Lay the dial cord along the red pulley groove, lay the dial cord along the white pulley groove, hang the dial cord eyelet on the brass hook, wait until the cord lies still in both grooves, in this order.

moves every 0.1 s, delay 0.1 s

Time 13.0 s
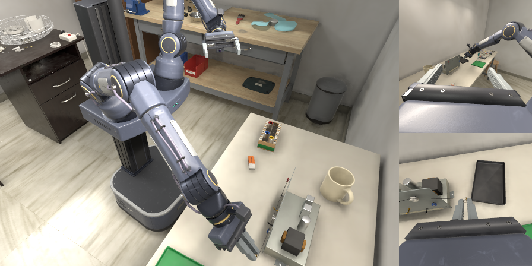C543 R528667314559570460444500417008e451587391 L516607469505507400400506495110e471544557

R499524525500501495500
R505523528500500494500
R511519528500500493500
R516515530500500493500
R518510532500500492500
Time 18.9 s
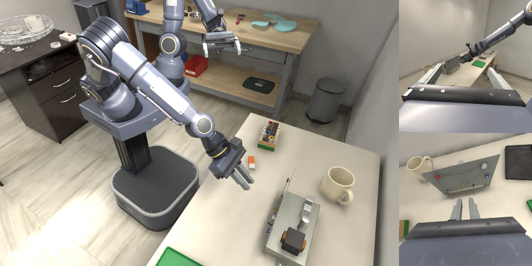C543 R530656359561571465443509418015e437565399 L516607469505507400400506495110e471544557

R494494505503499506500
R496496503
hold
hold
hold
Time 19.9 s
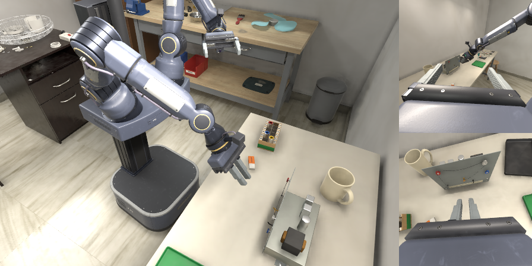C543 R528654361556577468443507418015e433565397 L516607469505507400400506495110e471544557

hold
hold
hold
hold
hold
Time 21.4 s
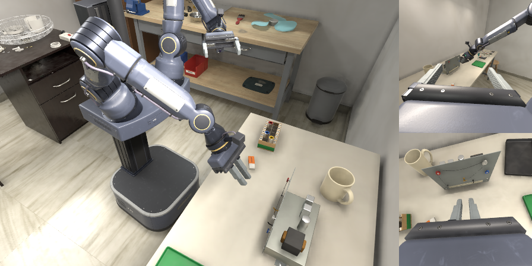C543 R528654361556577468443507418015e433565397 L516607469505507400400506495110e471544557

hold
hold
hold
hold
hold
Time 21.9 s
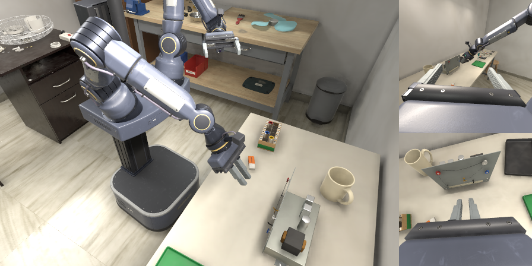C543 R528654361556577468443507418015e433565397 L516607469505507400400506495110e471544557

hold
hold
hold
hold
hold
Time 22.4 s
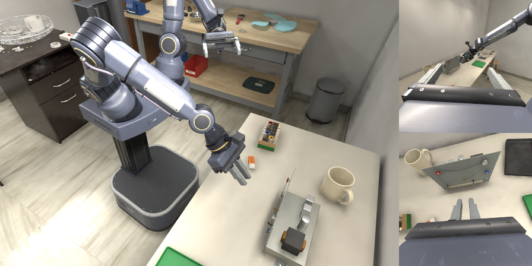C543 R528654361556577468443507418015e433565397 L516607469505507400400506495110e471544557

hold
hold
hold
hold
hold
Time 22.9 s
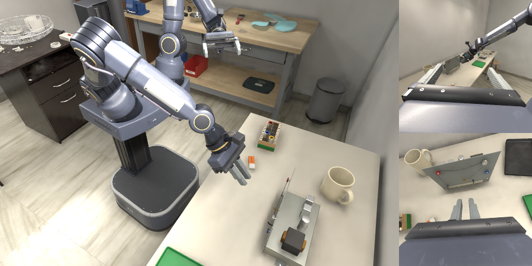C543 R528654361556577468443507418015e433565397 L516607469505507400400506495110e471544557

hold
hold
hold
hold
hold
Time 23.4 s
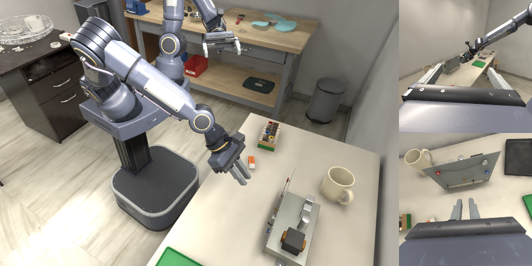C543 R528654361556577468443507418015e433565397 L516607469505507400400506495110e471544557

hold
hold
hold
hold
hold
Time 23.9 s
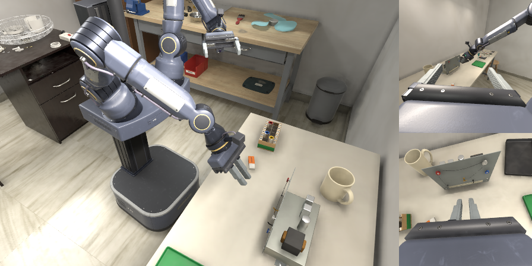C543 R528654361556577468443507418015e433565397 L516607469505507400400506495110e471544557

hold
hold
hold
hold
hold
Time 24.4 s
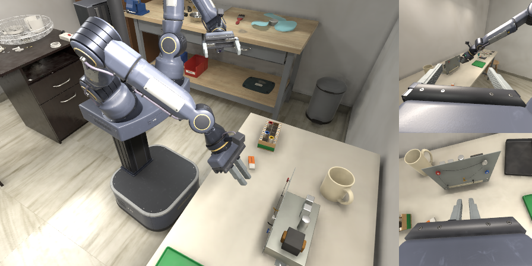C543 R528654361556577468443507418015e433565397 L516607469505507400400506495110e471544557

done
